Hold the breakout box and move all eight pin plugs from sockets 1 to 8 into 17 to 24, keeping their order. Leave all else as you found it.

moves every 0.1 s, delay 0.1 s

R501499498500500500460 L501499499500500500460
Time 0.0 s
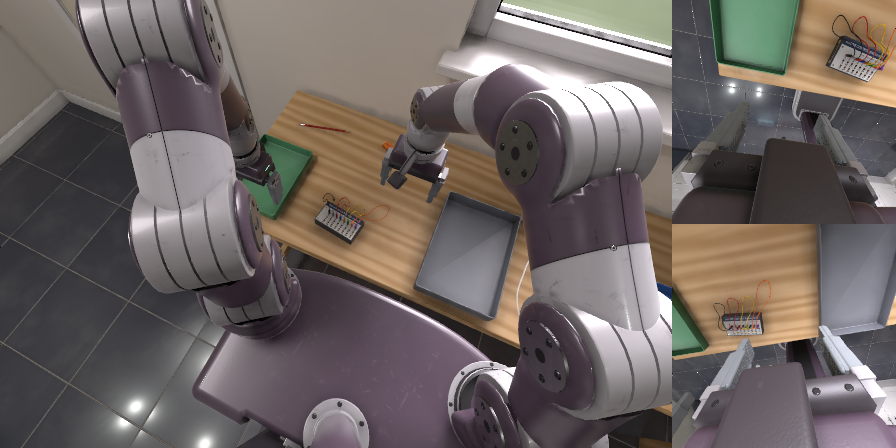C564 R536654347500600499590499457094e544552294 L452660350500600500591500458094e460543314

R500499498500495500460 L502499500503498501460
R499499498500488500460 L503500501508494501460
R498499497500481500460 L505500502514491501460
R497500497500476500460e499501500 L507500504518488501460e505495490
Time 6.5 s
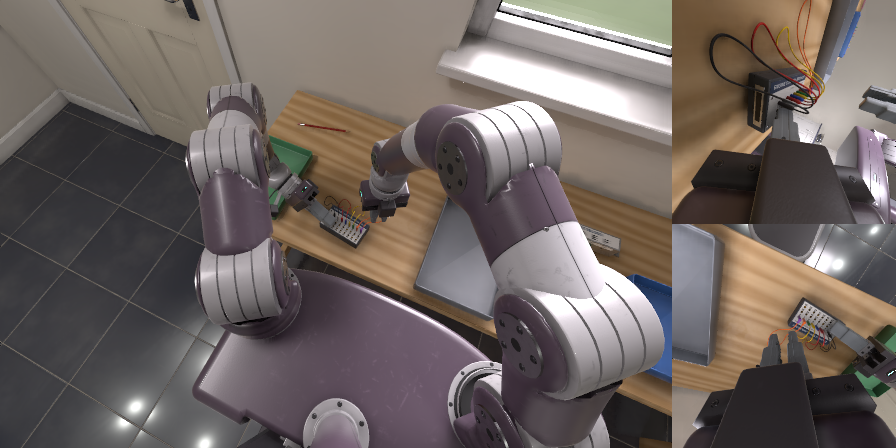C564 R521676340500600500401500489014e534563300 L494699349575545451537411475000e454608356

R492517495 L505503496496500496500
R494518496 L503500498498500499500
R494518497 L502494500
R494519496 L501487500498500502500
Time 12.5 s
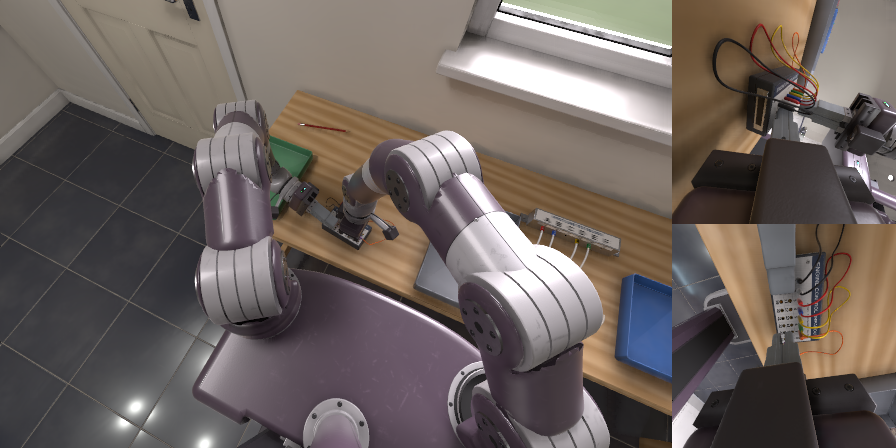C564 R510696337500600500548500588005e524579305 L495699348578532447528405485000e454616356

R501501499
R500502499
R500503500
R500503500
R500503499
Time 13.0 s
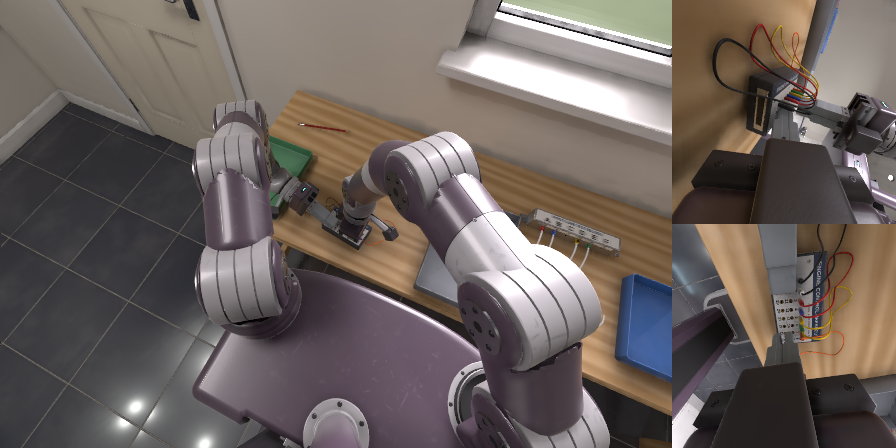C564 R510697337500600500548500588005e524579305 L495699348578532447528405485000e454616356

hold
hold
R500503500
R500506500
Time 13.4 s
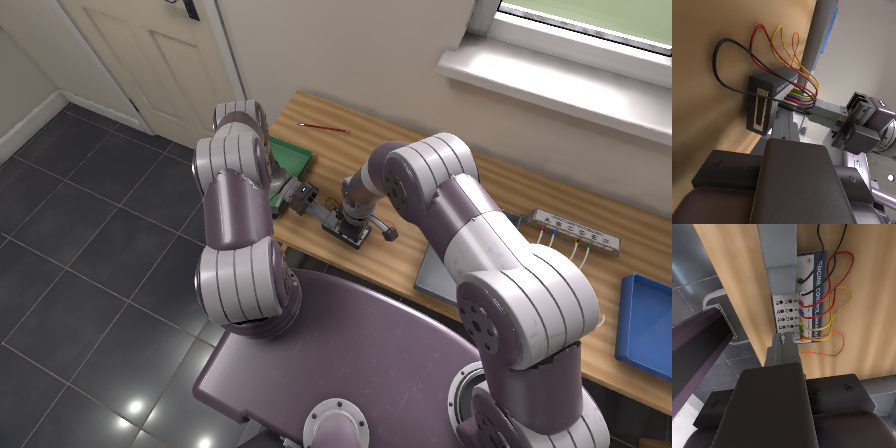C564 R510697337500600500548500588005e524580305 L495699348578532447528405485000e454616356

R500507500
R500507499
R500505499
hold
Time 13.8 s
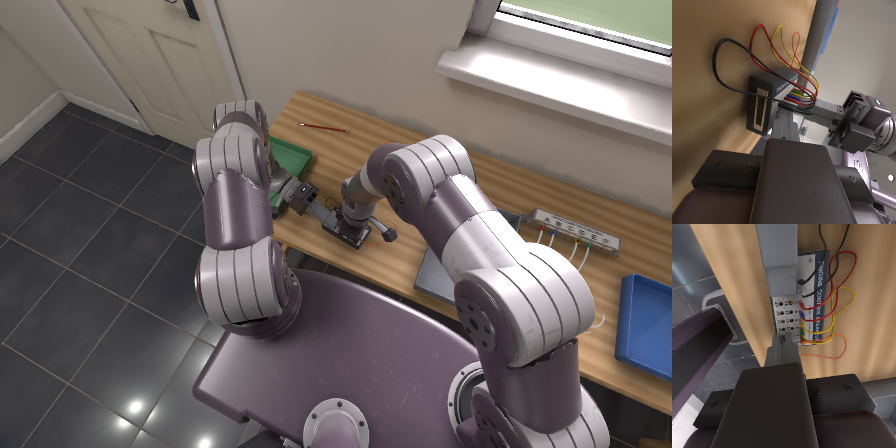C564 R510699337501600500548500588005e523581306 L495699348578532447528405484000e454616357

hold
R500502499500501501510
R500501499500501501506
hold
R501498500
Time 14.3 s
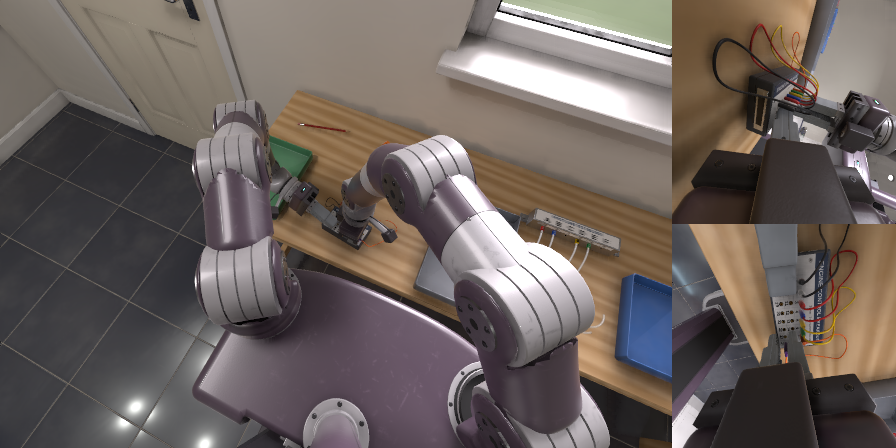C564 R509699337500600500549500587011e523582306 L495698348578532447528405485000e454616356

R501495500
R501491499
R501488499
R502486500
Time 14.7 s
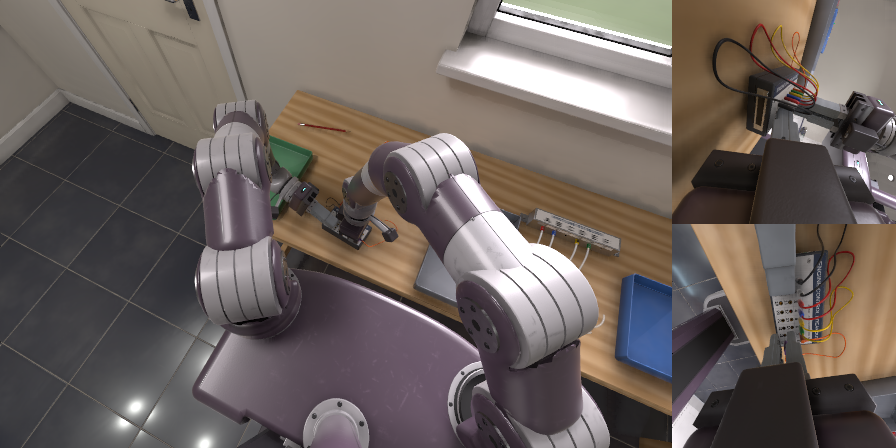C564 R510697337500600500549500587011e524580305 L495699348578532447528405485000e454616356

R508488502500505500500
R516491505500511500500
R520495507500514500500
R519498510500515500500
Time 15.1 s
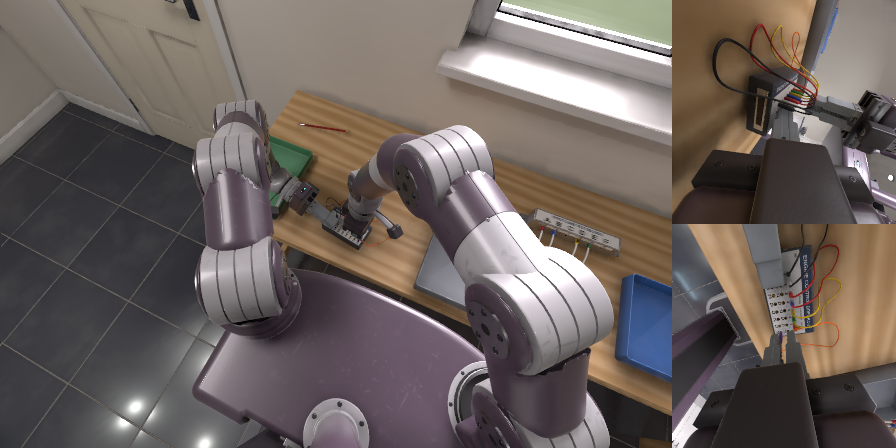C564 R513693338500600500556500583011e527576305 L495699348578532447528405485000e454616356

R516503512500516499500
R513508513500515499500
R508514508500509500500
R503516503
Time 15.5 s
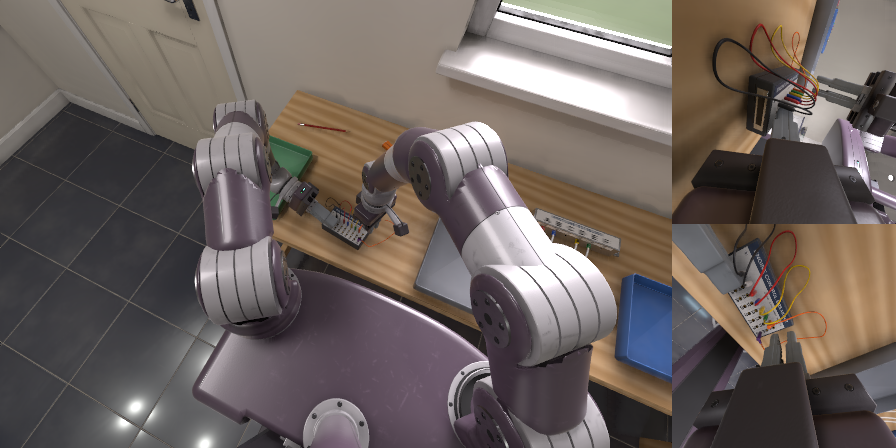C564 R520694343500600500573500568011e531578307 L495699348578532447528405485000e454616356

R501511500
hold
hold
R500500499
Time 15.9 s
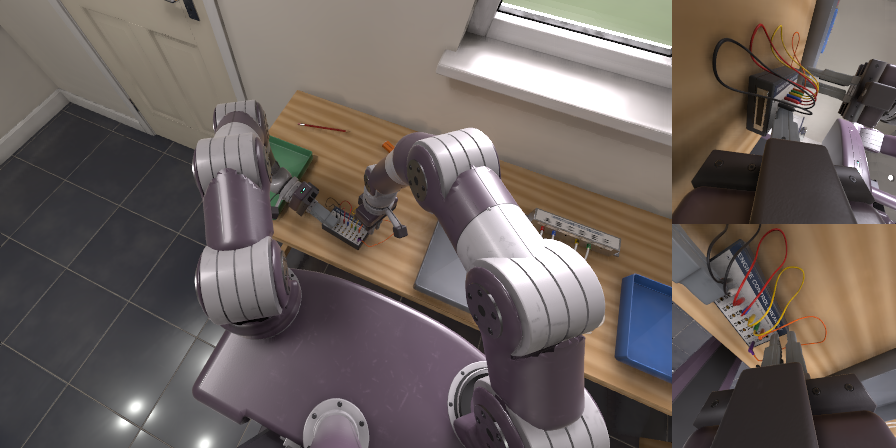C564 R521698344500600500575500566011e531582309 L495699348578532447528405485000e454616356

R500500499
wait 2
R498500501500501500500
R496500503
R495499503
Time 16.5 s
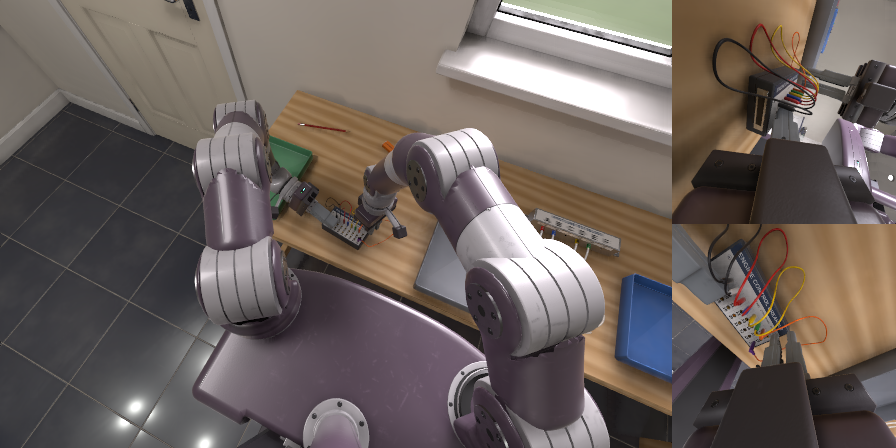C564 R520699344500600500575500566011e531582309 L495699348578532447528405485000e454616356

R495499502
R495499501
R495499500
hold
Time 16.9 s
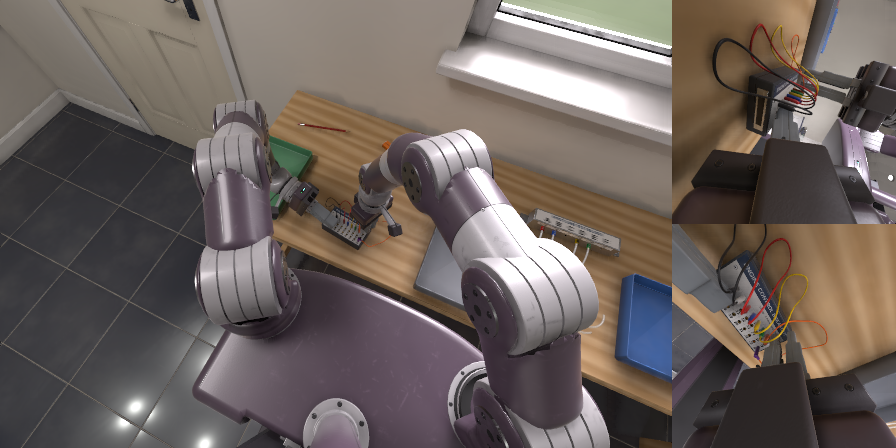C564 R518699345500600500575500566011e530583309 L495699348578532447528405485000e454616356

R499500499
R503500494
R506500488
R501499485
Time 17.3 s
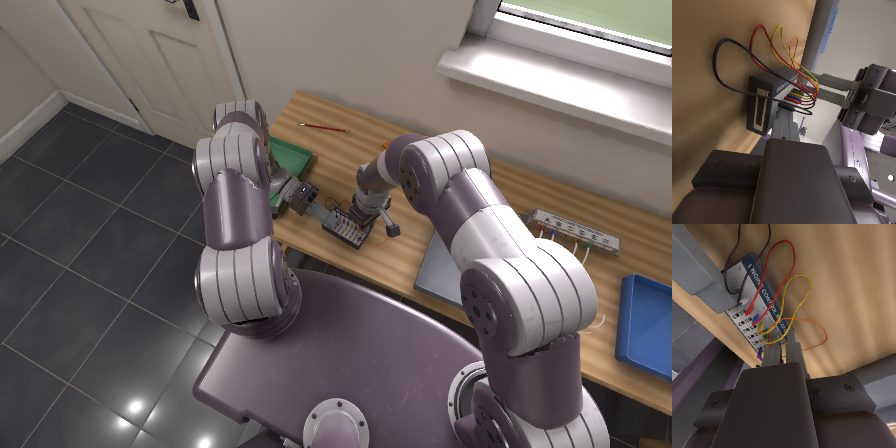C564 R518699344500600500575500566011e529582309 L495699348578532447528405485000e454616356

R494500485
R491501491
R493502497
R494502501
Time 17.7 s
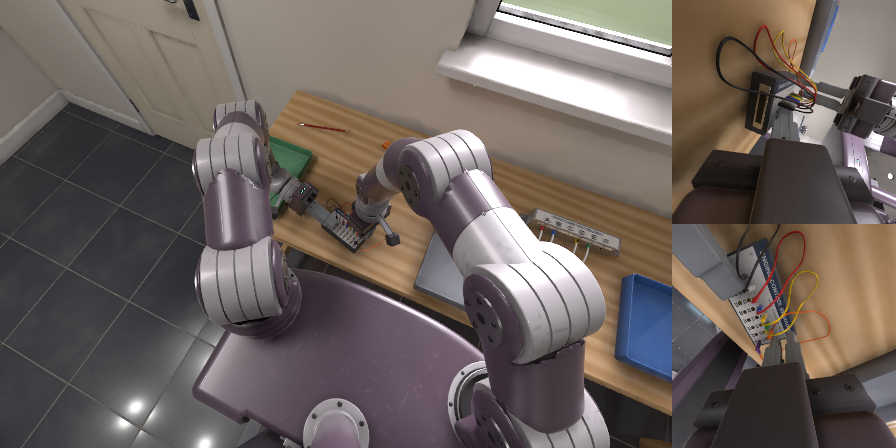C564 R516698340500600500575499566009e528581307 L495699348578532446528405485000e454616357

R494502503
R494502503
hold
hold
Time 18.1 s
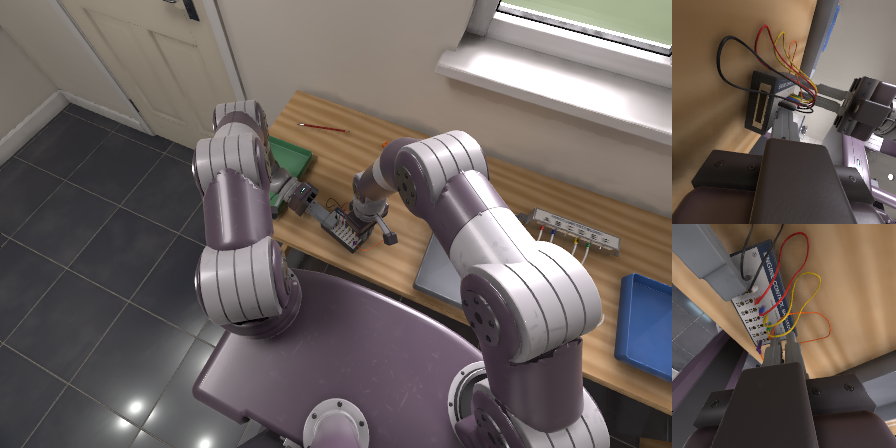C564 R515698340501600499575500566009e527581308 L494699348578532446529405485000e453616357

hold
hold
R495502502501504501500
R495502502501508501500
R495502501501510501500
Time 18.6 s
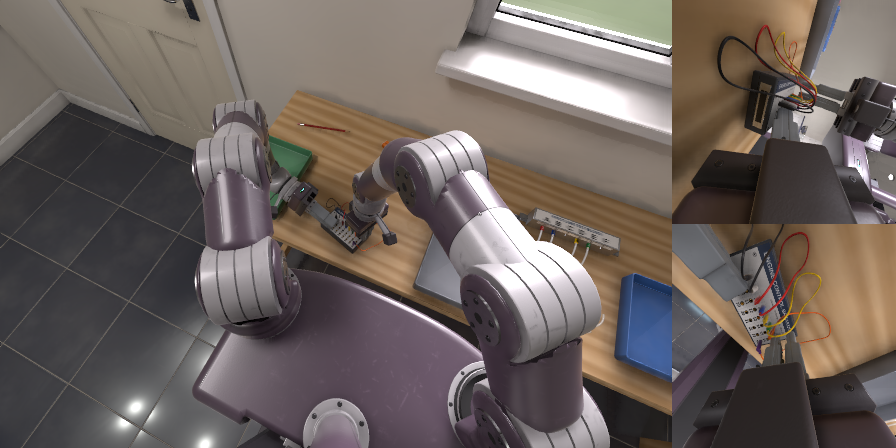C564 R515698340501600499577500564009e527581308 L494699348578533446529406484000e453616357

R495502501501510501500
R495502502501506501500
hold
hold
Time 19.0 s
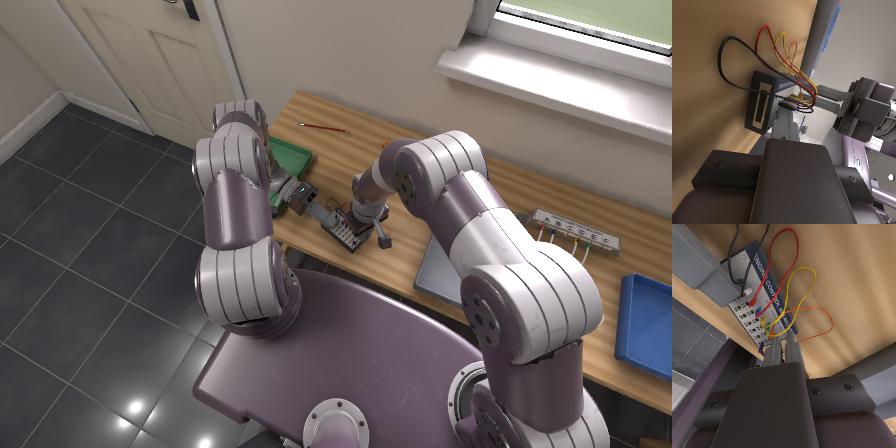C564 R515698339501600499584499554009e527581307 L494699348578533446529406484000e453616357

hold
hold
R496502502501501501500
R496502502501502501500
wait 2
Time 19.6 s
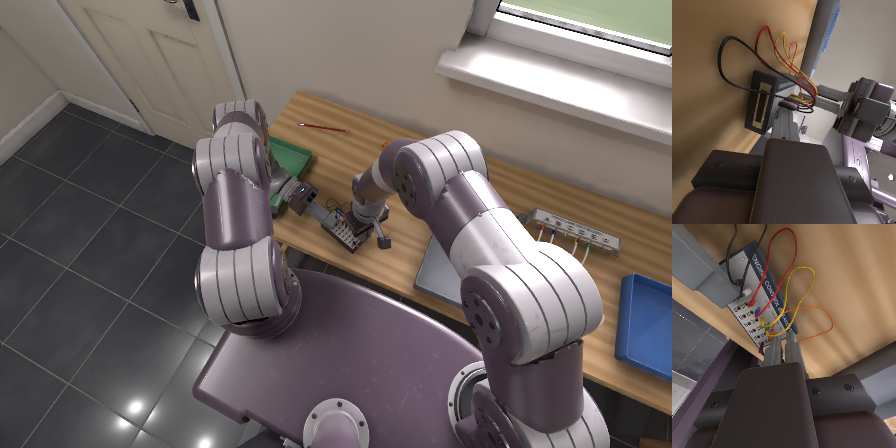C564 R515698339501600500585499553009e527581307 L495699348578533446529406484000e453616357

hold
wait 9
R495502502500500501491
hold
hold
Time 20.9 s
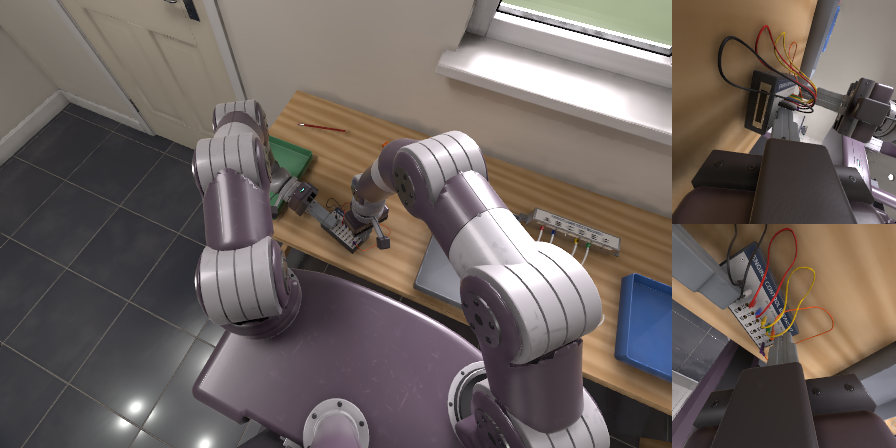C564 R514699340501600500585499552000e527581307 L495698348578532446529405485000e454616357

hold
hold
hold
R502500499 L502507499
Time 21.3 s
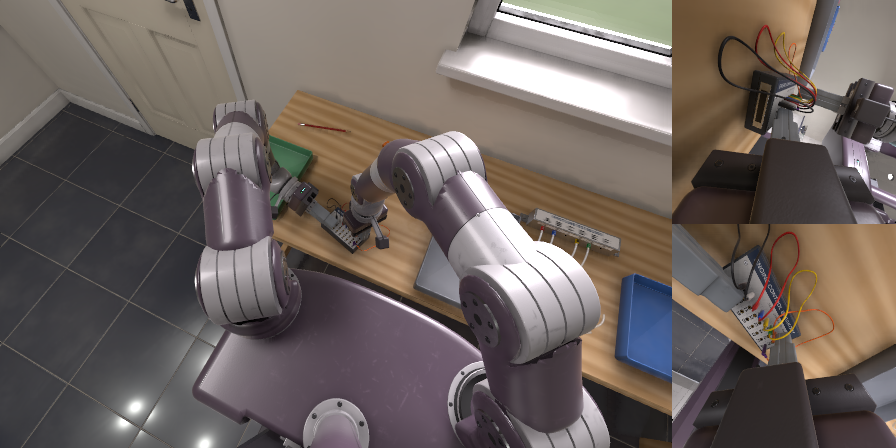C564 R514699339501600500585500552000e527581307 L495699348578532446528405485000e454616357

R504499497 L501507498
R505499494 L501502497
R504500493 L501498498
R500499493 L499498499
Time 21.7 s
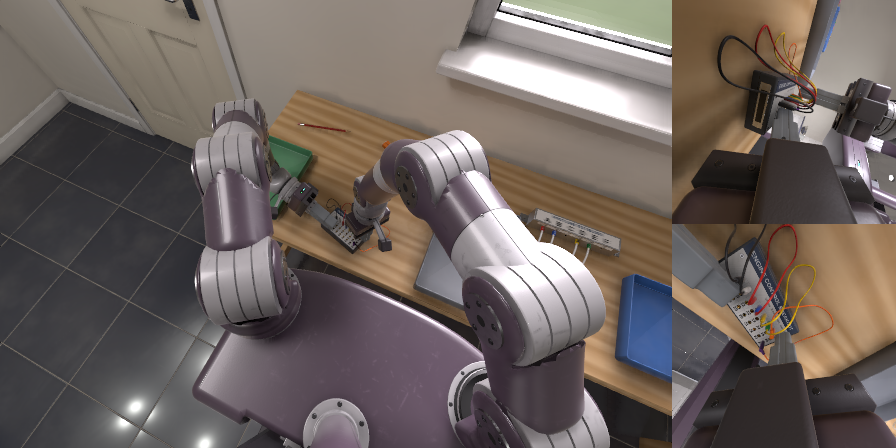C564 R516699337500600500585500552000e527580306 L495698347578533446529406485000e454615356

R497499493 L497499501
R495499494 L498504499
R495500496 L499508498
hold
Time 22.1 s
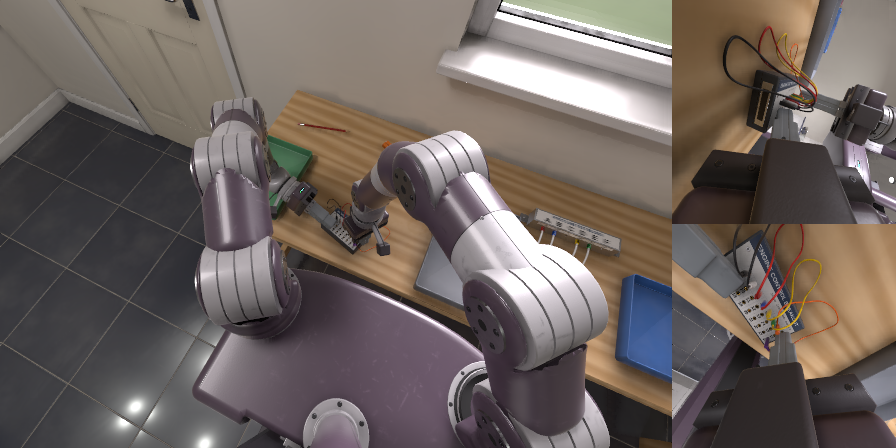C564 R514698335500600500585500552000e526579305 L494699347578533447530406485000e453614356

R500500499 L500508498
hold
hold
hold
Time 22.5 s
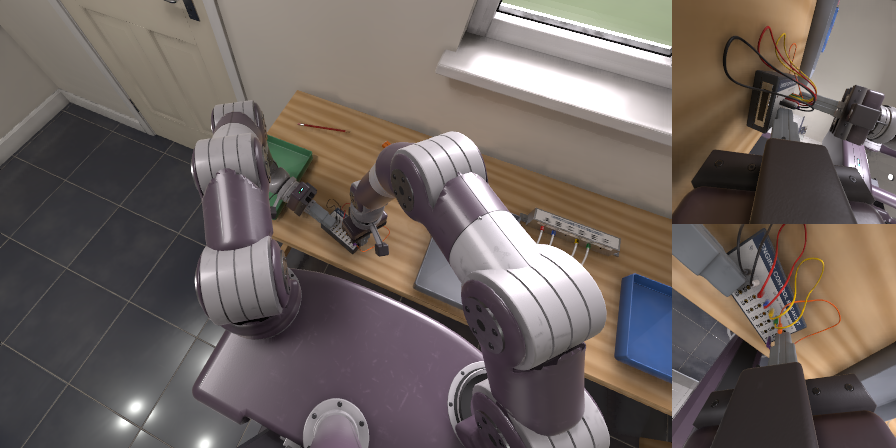C564 R514699335500600500585500552000e526580305 L494699348578532446528405485000e453616356

hold
R500500500501500501510
R499500500
R498500501500500500500
R498501502
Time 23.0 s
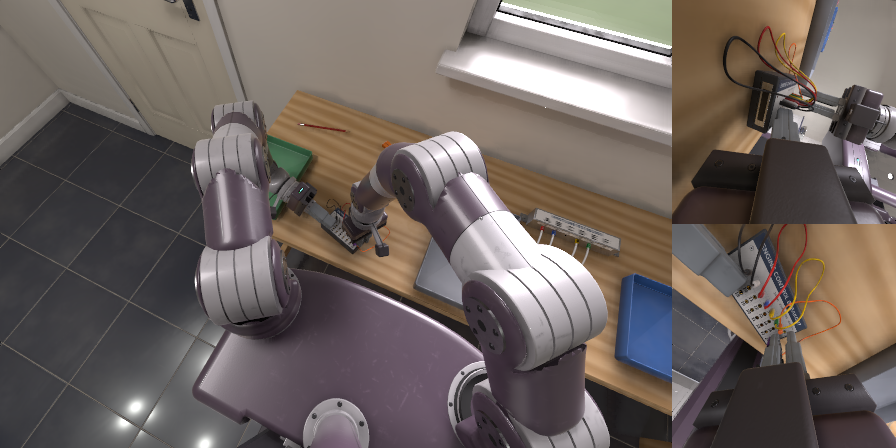C564 R513699335500600500585500552010e526579305 L494699348578532446528405485000e453616356

R497501503
R497500504
hold
R500500501
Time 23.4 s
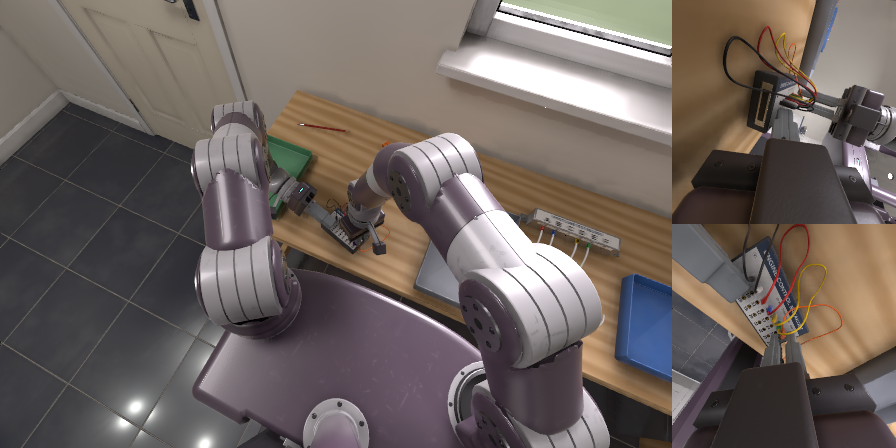C564 R512699337500600500585500552010e525581306 L494699348578532446528405485000e453616356

hold
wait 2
R500499500500500500490
hold
hold
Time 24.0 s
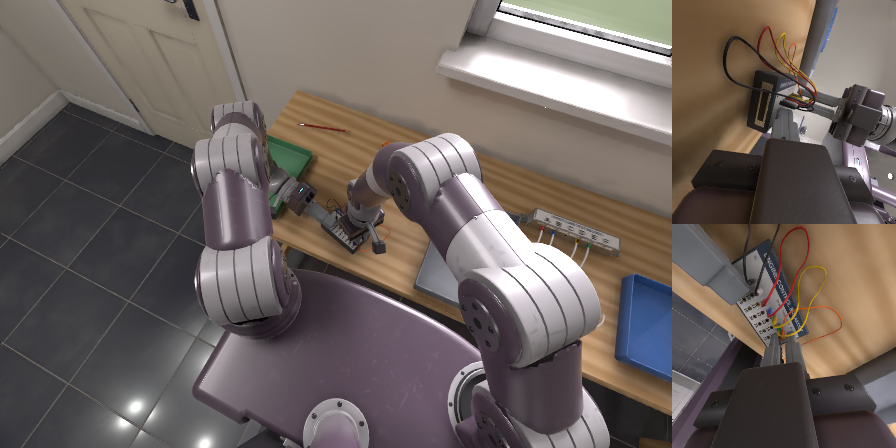C564 R512699337500600500585500552005e525581306 L494699348578532446528405485000e453616356

hold
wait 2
R500496500
R500492500
R500490500
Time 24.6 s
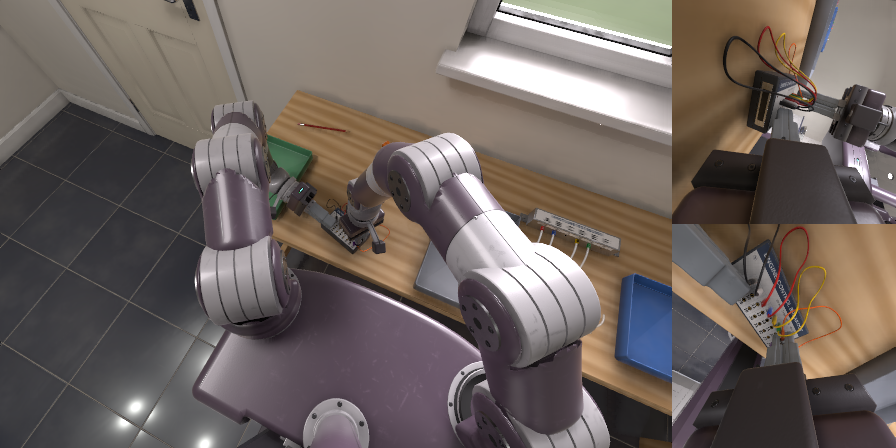C564 R512699337500600500585500552005e525580306 L494699348578532446528405485000e453616356

R500490499500502500500
R498494498500513500500
R496498497500527500500
R494500496500539500500
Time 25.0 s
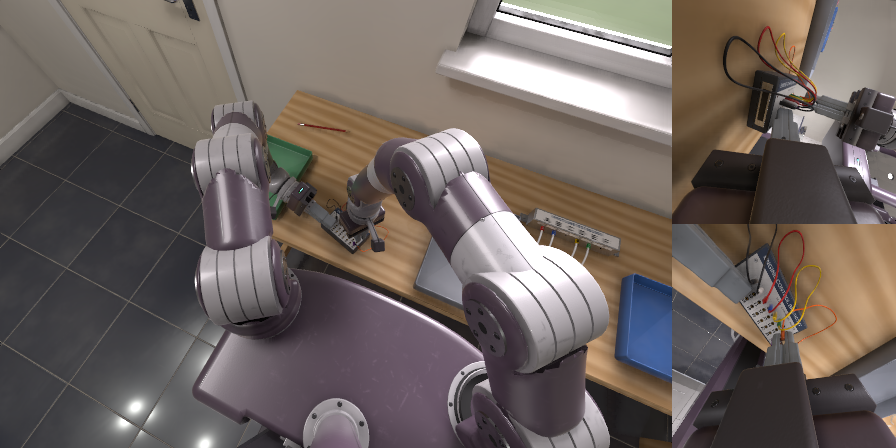C564 R512695337500600500589500545005e525577305 L494699348578532446528405485000e453616356

R493500495500546501500
R492500496500549501500
R492500497499550501500
R492501498499551501500
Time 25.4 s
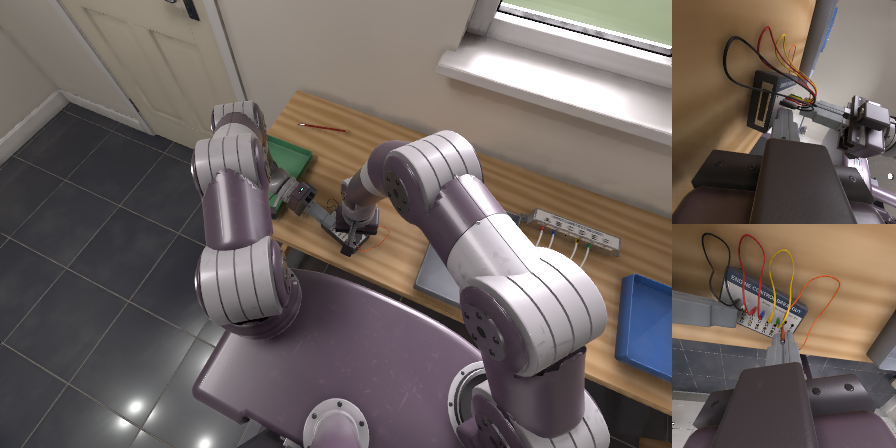C564 R509695335500600500598500481005e523577304 L494699348578532446528405485000e453616356

R493501499500550501500
R494501499500549500500
R494501499500546500500
R496501500500539500500
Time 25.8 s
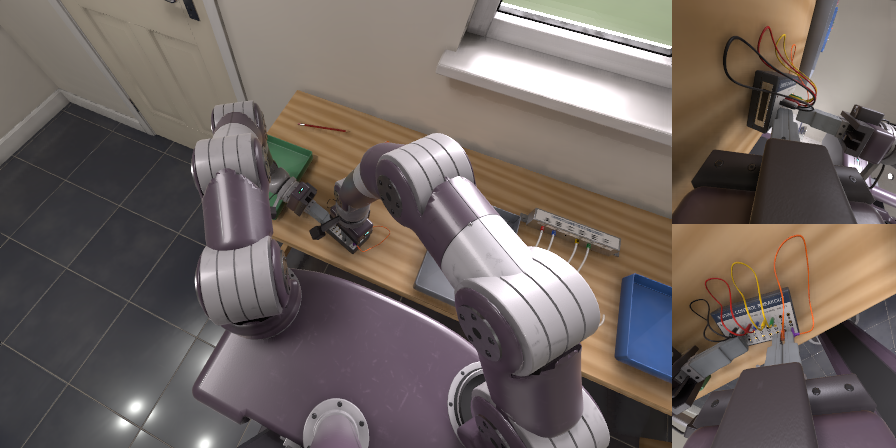C564 R505696335500600500559500419005e521578303 L494699348578532447528405485000e453616356

R497500501500531501500
R498500500500520501500
R500500500500511500500
hold
